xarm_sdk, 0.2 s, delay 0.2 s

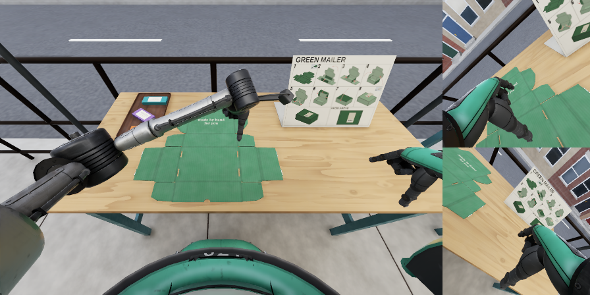R 285 -424 186, 1 -5 -100, 100 4 1, 72, tips 15 -12 123, 16 105 124, 6 43 75, -10 40 66, -21 39 60. L 494 -58 173, 0 0 -100, -100 0 0, 72, tips 15 12 123, 15 -105 124, 6 -44 74, -10 -40 66, -22 -39 60. Base. Head 0 49. Camera 113 0 552, 60 0 -80, 0 -100 0
right.set_servo_cartesian([285.5, -424.0, 186.1, 179.5, 3.0, 92.4])
right.set_gripper_position(636)
right.move_thumb(15.1, -12.3, 123.0)
right.move_index(15.5, 105.5, 123.8)
right.move_middle(6.5, 43.5, 74.6)
right.move_ring(-10.0, 39.9, 66.3)
right.move_little(-21.4, 39.1, 60.1)
left.set_servo_cartesian([493.5, -58.1, 172.9, 180.0, 0.0, -90.0])
left.set_gripper_position(636)
left.move_thumb(15.1, 12.3, 123.0)
left.move_index(14.9, -105.3, 123.7)
left.move_middle(6.3, -43.7, 74.3)
left.move_ring(-9.8, -40.0, 66.0)
left.move_little(-21.5, -38.8, 60.0)
base.move(0.0, 0.0, 0.0)
head.move(-0.1, 48.6)

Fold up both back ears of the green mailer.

right.set_servo_cartesian([335.1, -440.0, 172.1, 179.0, 11.2, 99.2])
right.set_gripper_position(631)
right.move_thumb(14.9, -12.0, 123.1)
right.move_index(15.4, 105.6, 124.0)
right.move_middle(6.5, 43.5, 74.5)
right.move_ring(-10.3, 39.8, 66.9)
right.move_little(-21.2, 39.2, 60.0)
left.set_servo_cartesian([493.7, -58.1, 172.8, 180.0, 0.0, -90.0])
left.set_gripper_position(639)
left.move_thumb(15.1, 12.0, 123.1)
left.move_index(14.7, -105.5, 124.2)
left.move_middle(6.3, -43.7, 75.0)
left.move_ring(-10.0, -39.5, 66.2)
left.move_little(-21.3, -38.8, 59.8)
